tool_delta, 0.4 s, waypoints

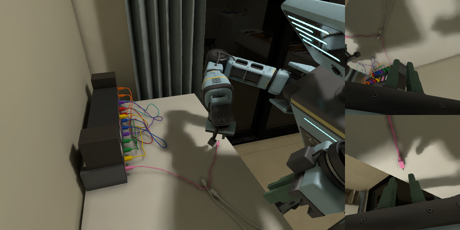R 192 577 689, 14 87 48, -95 -1 30, 25. L 184 341 238, -39 86 32, -63 1 -77, 14. Base. Camera 1433, -1 56 83, 100 2 0

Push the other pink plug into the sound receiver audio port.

R509500545500500500500 L500500500500500500500 B500500500
